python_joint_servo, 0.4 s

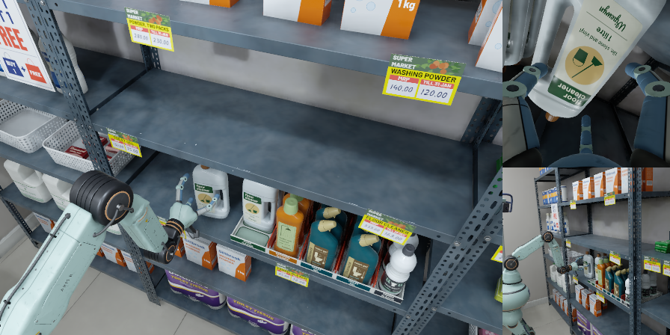R joints 6 50 115 -10 -80 -88, 665 -29 139, 100 6 1, -6 100 0, 126, tips 0 -71 147, 62 36 147, -61 35 146. Torso joints 313. Base. Camera -35 -556 1071, 66 30 -69, 42 -91 0
arm.servo_j([0.103, 0.866, 2.006, -0.169, -1.400, -1.528])
arm.gripper.move(0.126)
arm.move_thumb(0.000, -0.071, 0.147)
arm.move_index(0.062, 0.036, 0.147)
arm.move_middle(-0.061, 0.035, 0.146)
torso.move(0.313)
base.move(0.000, 0.000, 0.000)

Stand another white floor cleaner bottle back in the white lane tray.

arm.servo_j([0.092, 0.892, 1.901, -0.161, -1.319, -1.518])
arm.move_index(0.062, 0.036, 0.146)
